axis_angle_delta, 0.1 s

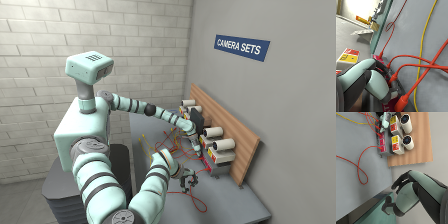R 409 -305 192, 20 -44 -88, 91 42 0, 11, tips 14 22 91, 15 56 92, 6 36 62. L 614 20 32, 34 0 -94, -1 100 0, 1, tips 16 -29 89, 16 -48 91, 5 -38 52. Base. Camera 182 -668 779, 25 84 -48, 96 -26 5

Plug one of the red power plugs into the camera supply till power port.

right position: 0.1 0.0 0.0; rotation: -0.57 0.80 0.18 0.1; gripper: 1.2; thumb: 0.0 0.0 0.0; index: 0.0 0.0 0.0; middle: 0.0 0.0 0.0
left position: 0.8 0.3 0.0; rotation: 0.34 -0.15 0.93 0.2; gripper: 0.0; thumb: 0.1 -1.5 -0.7; index: 0.3 1.6 -1.0; middle: 0.0 0.0 0.1
base: 0.0 0.0 0.0
